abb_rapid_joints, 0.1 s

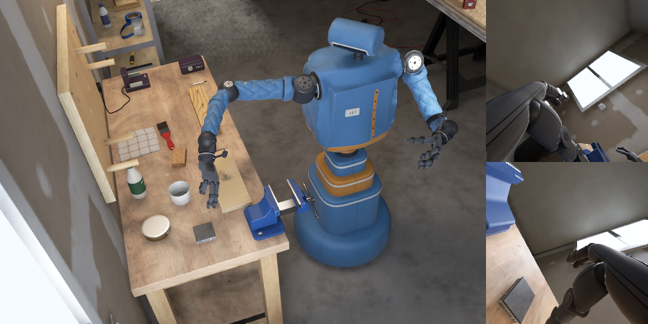R joints 71 108 -71 81 111 -26 -50, 414 -789 169, 30 -48 -82, 95 15 26, 96, tips 17 -13 122, 29 106 123, 6 107 125, -13 40 67. L joints 29 20 -18 116 75 -45 58, 508 30 202, -12 -99 3, -99 12 -1, 96, tips 17 13 122, 29 -106 124, 6 -107 125, -18 -107 121. Torso joints 325. Camera 1670 -870 1501, -72 14 -69, 28 95 -10
T_ROB_R: MoveAbsJ [71.0,108.3,-71.2,81.1,110.9,-26.1,-50.0], vmax, fine, tool0;
T_ROB_R: g_MoveTo 96.0;
T_ROB_R: Set_thumb [16.8,-12.9,121.8];
T_ROB_R: Set_index [29.1,106.0,123.5];
T_ROB_R: Set_middle [5.6,107.0,124.6];
T_ROB_R: Set_ring [-13.1,40.0,66.7];
T_ROB_L: MoveAbsJ [28.7,19.8,-17.8,116.2,74.7,-44.8,58.1], vmax, fine, tool0;
T_ROB_L: g_MoveTo 96.0;
T_ROB_L: Set_thumb [16.8,12.6,122.0];
T_ROB_L: Set_index [29.1,-105.9,123.5];
T_ROB_L: Set_middle [5.6,-106.9,124.6];
T_ROB_L: Set_ring [-18.0,-107.0,121.0];
Set_torso [325.1];

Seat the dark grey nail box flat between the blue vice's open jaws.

T_ROB_R: MoveAbsJ [72.5,109.6,-71.2,82.0,111.4,-26.6,-50.4], vmax, fine, tool0;
T_ROB_R: Set_thumb [16.8,-12.7,121.9];
T_ROB_R: Set_ring [-12.9,40.0,66.4];
T_ROB_L: MoveAbsJ [29.4,20.3,-17.9,118.1,73.6,-44.9,60.1], vmax, fine, tool0;
Set_torso [300.8];
